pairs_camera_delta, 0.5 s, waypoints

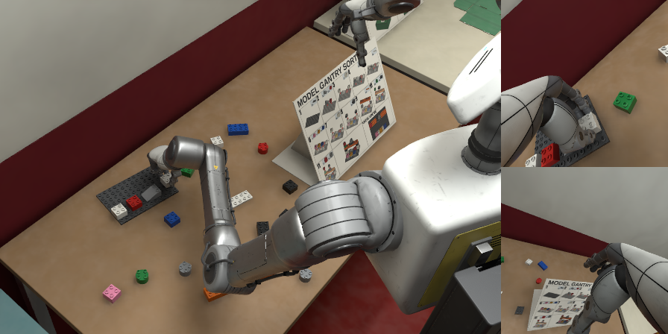R 223 -279 1369, -6 67 74, -37 -70 61, 104, tips 9 -10 133, 25 112 135, 7 113 135, -11 113 131. L -232 28 1661, -7 66 74, 65 60 -47, 25, tips 15 -30 134, 26 -71 135, 7 -72 135, -11 -46 60. Base. Camera 1306, 7 -67 -74

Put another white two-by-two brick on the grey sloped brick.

R: position x=+0 y=+0 z=+0 rotation rx=+0.0 ry=+0.0 rz=+0.0 | L: position x=-2 y=+7 z=+7 rotation rx=+0.3 ry=-0.5 rz=-1.0 grip=-15 thumb thumb_x=+4 thumb_y=-39 thumb_z=-17 index index_x=-4 index_y=+21 index_z=-8 middle middle_x=-1 middle_y=+20 middle_z=-9 ring ring_x=+0 ring_y=+1 ring_z=+1 | base forward=+0 left=+0 turn_left=+0.0
